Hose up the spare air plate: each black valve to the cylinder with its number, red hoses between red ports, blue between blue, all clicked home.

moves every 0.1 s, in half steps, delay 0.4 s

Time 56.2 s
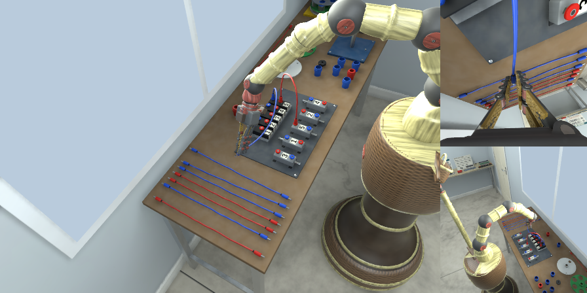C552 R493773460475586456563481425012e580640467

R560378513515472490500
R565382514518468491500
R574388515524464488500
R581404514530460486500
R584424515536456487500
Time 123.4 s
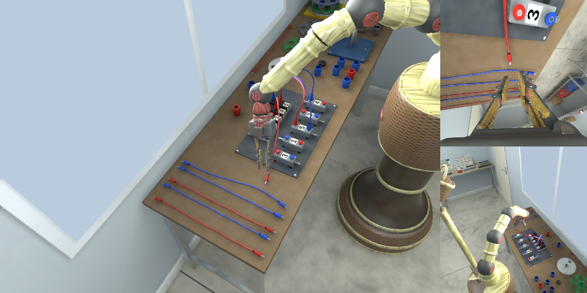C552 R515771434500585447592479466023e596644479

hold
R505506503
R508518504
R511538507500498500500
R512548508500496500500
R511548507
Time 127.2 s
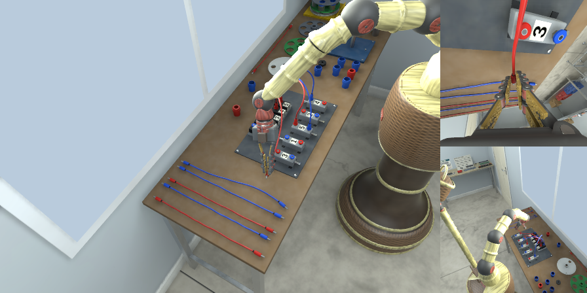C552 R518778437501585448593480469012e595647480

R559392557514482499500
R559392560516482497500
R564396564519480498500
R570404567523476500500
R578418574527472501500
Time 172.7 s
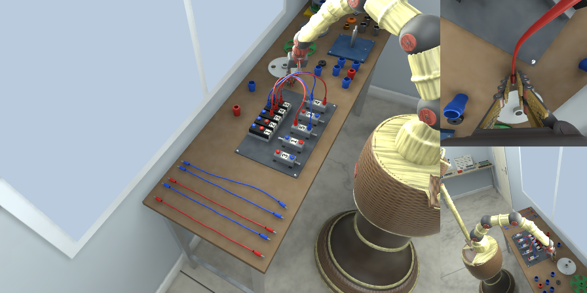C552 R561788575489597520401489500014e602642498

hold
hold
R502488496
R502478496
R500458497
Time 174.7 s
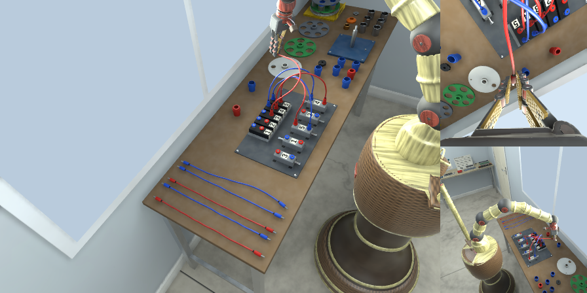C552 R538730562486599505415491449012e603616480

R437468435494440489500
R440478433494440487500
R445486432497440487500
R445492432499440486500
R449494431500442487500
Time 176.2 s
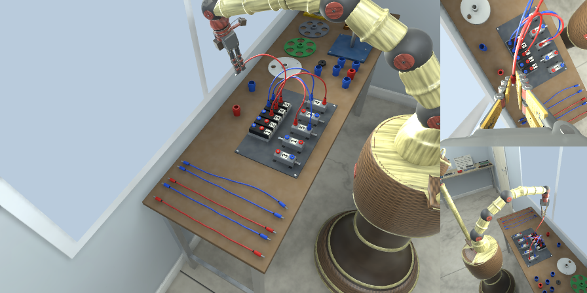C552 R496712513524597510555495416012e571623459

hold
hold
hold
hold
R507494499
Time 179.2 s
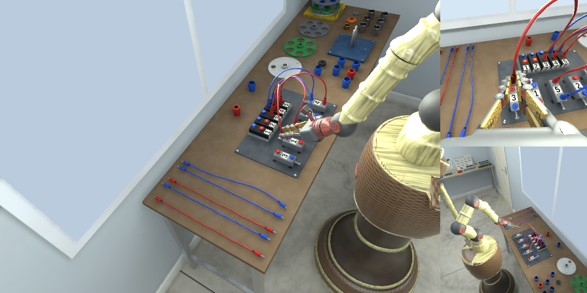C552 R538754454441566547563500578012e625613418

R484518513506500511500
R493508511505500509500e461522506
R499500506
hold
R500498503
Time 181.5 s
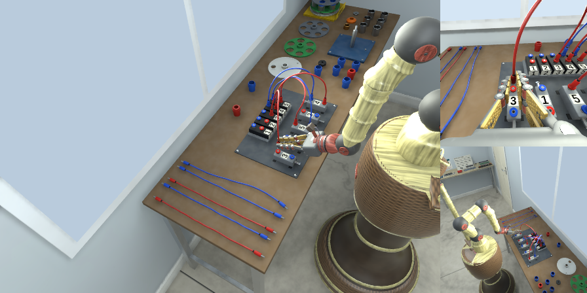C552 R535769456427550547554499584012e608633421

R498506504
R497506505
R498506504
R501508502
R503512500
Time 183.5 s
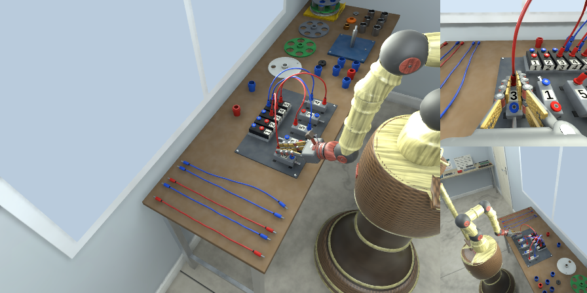C552 R534777455427548549554496584012e601640421

R504496502501500502511
R504500502e486506501
Re484506503
hold
hold
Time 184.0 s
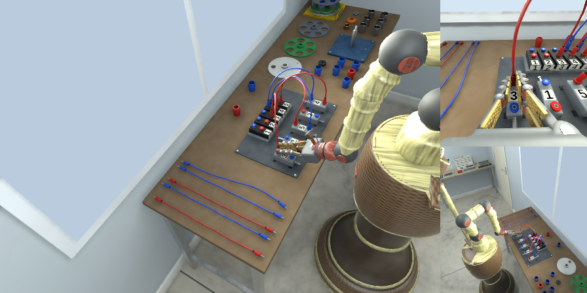C552 R534777455428549549554496584012e602639420

R503496500
R506484498
R512470496
R520456486497500497500
R522448477497502493500
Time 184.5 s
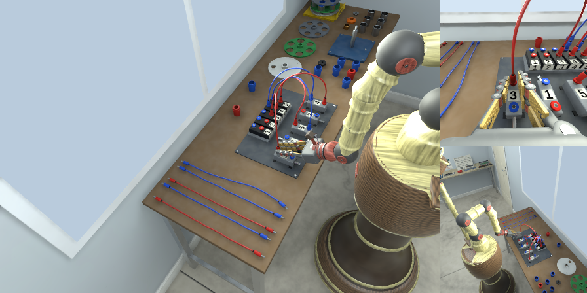C552 R535777456428548549554496584024e600640420

R515450462491506479500
R505460449482508465500
R492472439475512456500
R488482438473512450500
R486488442474512455500
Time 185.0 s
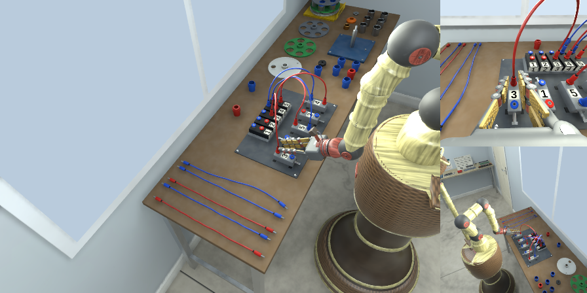C552 R538769452429551549555496584023e605631418

R488490450475510463500
R490492456478510466500
R491492461480508469500
R491496464480508472500e450484499
R492496465480508472500
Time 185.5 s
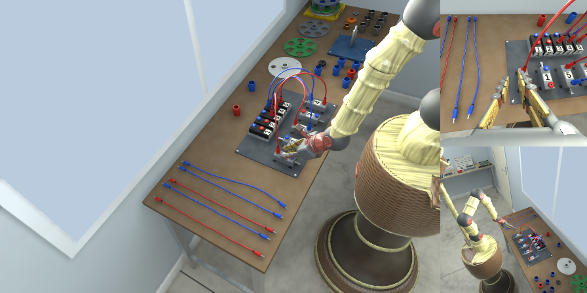C552 R537762438458581541560491579023e603608413

R492494465480510472500
R490498465480510472500
R488500463479510471500
R489498460478510469500
R488500453471514464500
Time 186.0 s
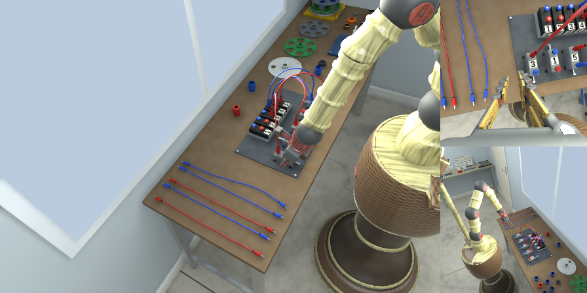C552 R534761428485595528564488576023e589600412

R486504444466516458500
R482510440462518456500
R481516441463518458500
R484532451468518464500
R491546464474514475500
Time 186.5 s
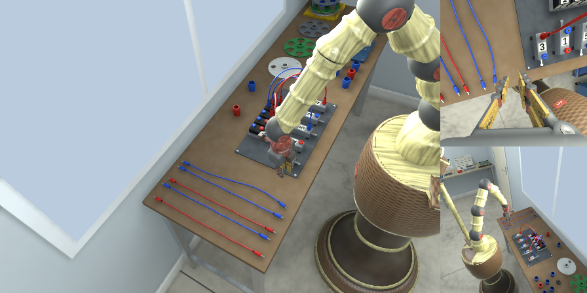C552 R530761417514599509568484572023e577603414

R499550480483508485500
R502542493
R503528500
R504518502
R501508502
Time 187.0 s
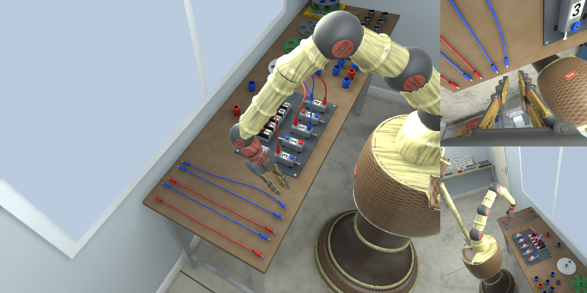C552 R525768404545587478572479566023e557622418

R501502502500500500500
hold
hold
R503498500e500514500
R504510502
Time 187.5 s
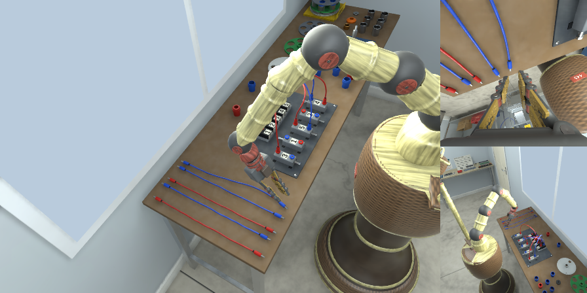C552 R526775403547585475572480566023e553629419

R507524502
R504536502
R506548501500502500500
R506546501
R504534502
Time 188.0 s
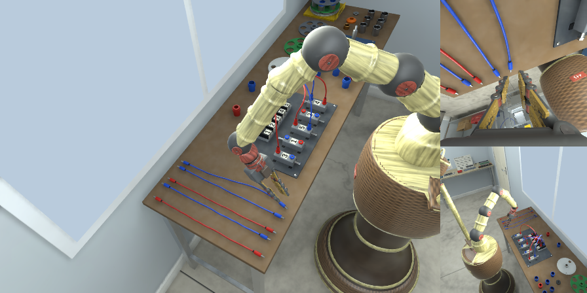C552 R526777403547585475572479566023e553631419

R503520500
R504512502
hold
hold
hold
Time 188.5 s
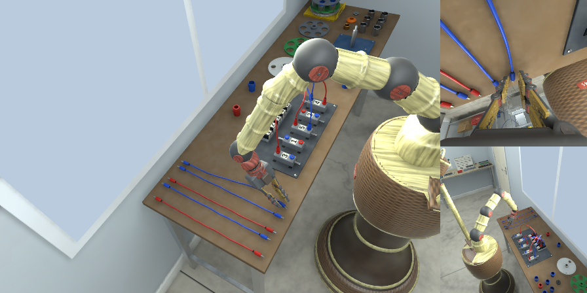C552 R526788403547584475573479565023e548639419

R503502500
hold
hold
R504502502500500500490
R504502502500500500490
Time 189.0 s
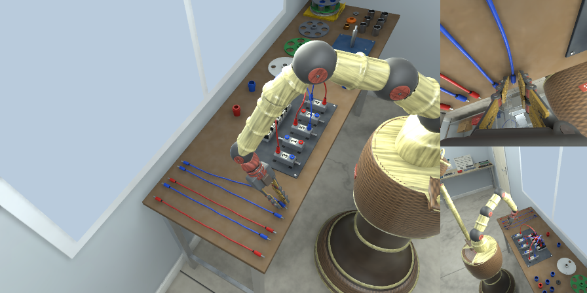C552 R526789403547585474573480566023e547640419

R504502502501500502490
hold
hold
R501502502500500500480
hold
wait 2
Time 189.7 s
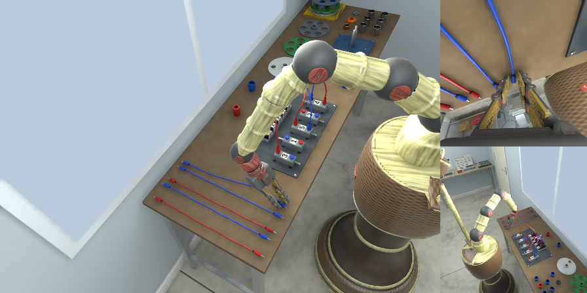C552 R526789403547585475573480565020e548640419

hold
hold
hold
R499500498
R499492498
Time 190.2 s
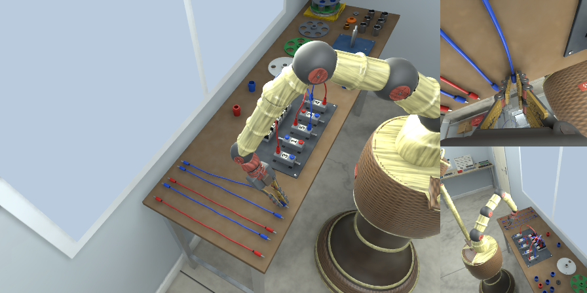C552 R527789403548584475573478565013e547640419

R499482498
R504464502
R506448508501502502500
R505426519505504506500
R505410535509506511500
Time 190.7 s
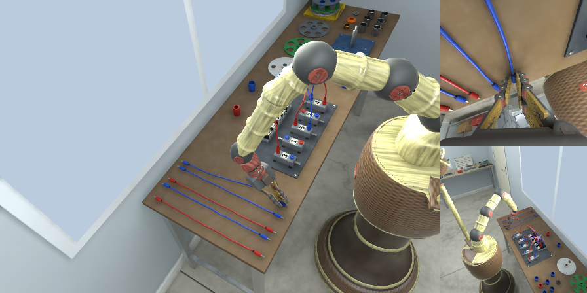C552 R526789403547585475573479565012e548640419

R502398553514512514500
R502396566519516518500
R502396573522516518500
R502398573524516520500
R498402577526520520500
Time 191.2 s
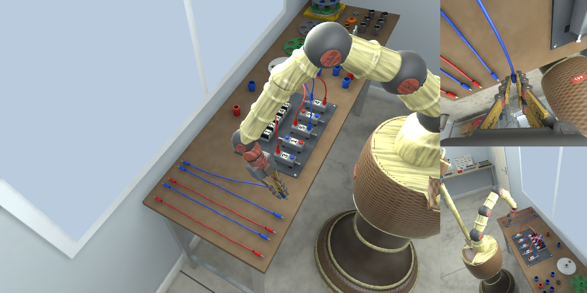C552 R526775407542588476576481563012e557626421

R491412584532522520500
R479442594538526521500
R467476602542528520500
R455514603544530519500
R449542603545530518500
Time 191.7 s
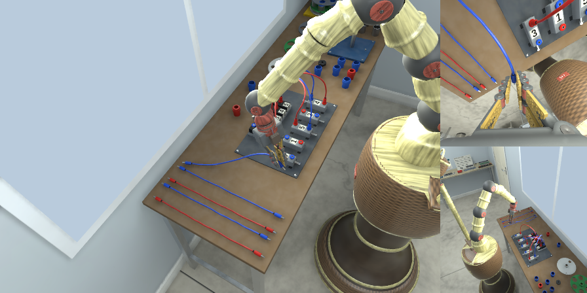C552 R527748425522597489588485546012e581602424

R455550603548530515500
R463542607550530514500
R477526609551532513500
R491512613552532510500
R502502614552532504500
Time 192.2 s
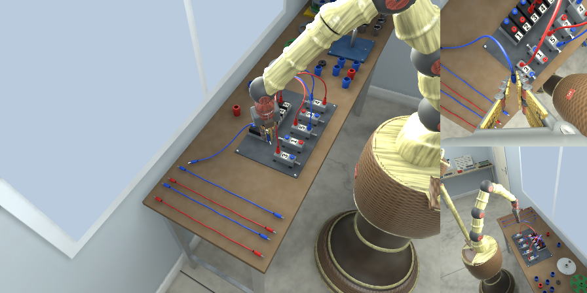C552 R518745451507598521598489518012e584601426

R508498612550532501500
R513506602544526498500
R517518591537518498500
R520530579530510496500
R518534567525506495500
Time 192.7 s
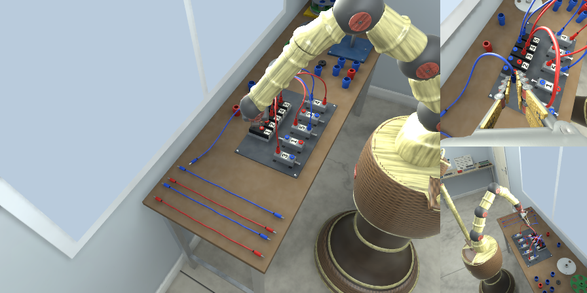C552 R513752479512581558599496486012e570613429

R518536557519504495500
R519538549515502496500
R516534539512500498500
R514526533510498500500
R510518522507498499500
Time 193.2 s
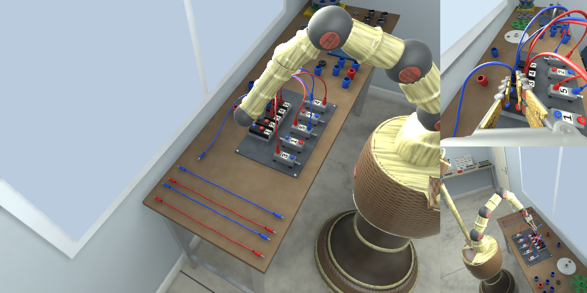C552 R516757502525560576595499470012e558629436

R507510515504500499500
R505504506
R503500503
hold
hold
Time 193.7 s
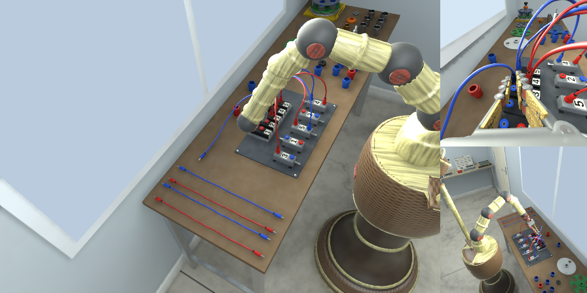C552 R520766512526551582595500469012e553640441

hold
hold
hold
R503500500
R502504499501500502500
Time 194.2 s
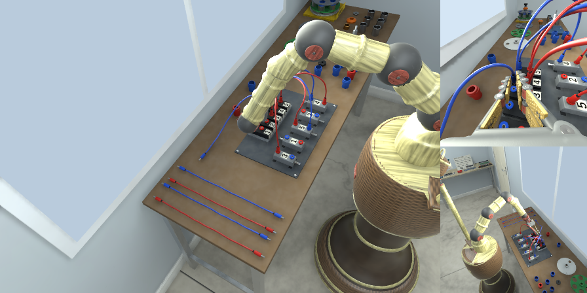C552 R520766512527550582595500469012e553640442

R499508496501500504500
R498510494
R499510496500500503500
R499508498500500503500
R501506502
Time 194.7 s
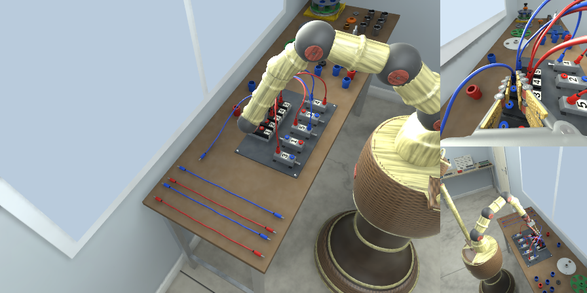C552 R520767512527550582595500469012e553641442

R504506505
R506508508
R505508506
R503510503
R503510500
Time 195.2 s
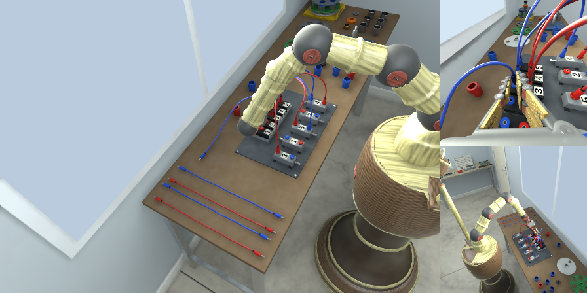C552 R519770511525551582595503469012e551643441

R504512499
R506518501496498501500
R508528501493498501500
R508536501490500500500
R511538501490500500500
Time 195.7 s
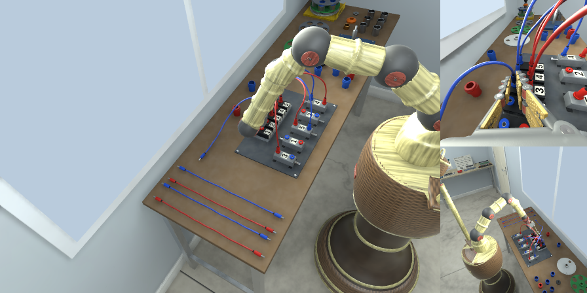C552 R519772512526550583595503469012e551645442

R511542501487500500500
hold
R511530501
R506514501493500501500
R503498500498500501500
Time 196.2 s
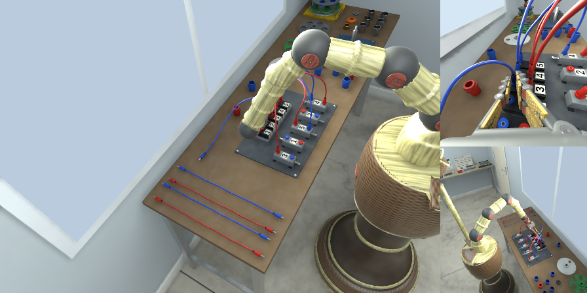C552 R519774512525550583595503469012e550647442

R503494500500500500500
R503492500
hold
hold
R503496500501500502511
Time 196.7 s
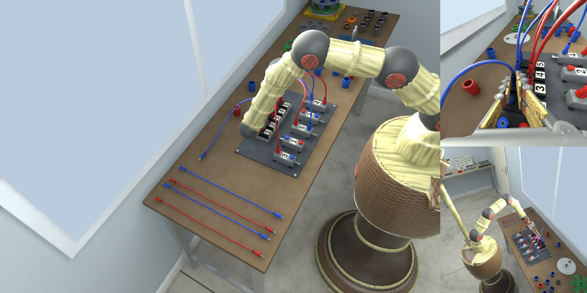C552 R519775512525550583595503469012e550647442

R503500500
R501500502500500500500
Re488504504
hold
R504498499
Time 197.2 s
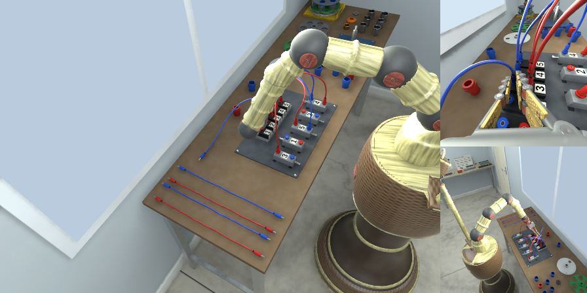C552 R519775512525551583595503469012e550647442

R502488490
R498478481
R492468468
R488464456498500501500
R482460437494500502500
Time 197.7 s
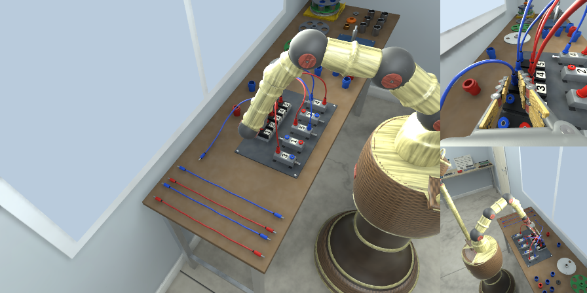C552 R519775512525551583595503469023e549647442

R479458420488502502500
R473464403475506505500
R470476393461510509500
R461486395449512510500
R453490404443512512500
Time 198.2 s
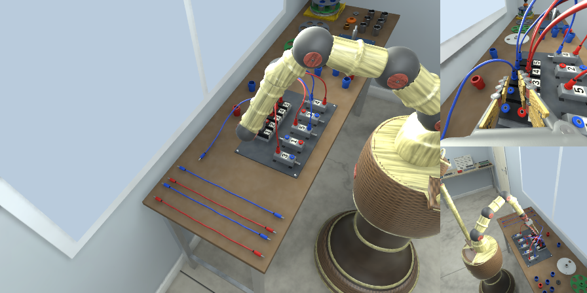C552 R515767500525553581595503469023e552638432

R440490423441514517500
R432490442443514518500
R424490456441514519500
R423490465442516521500
R419490470444516522500
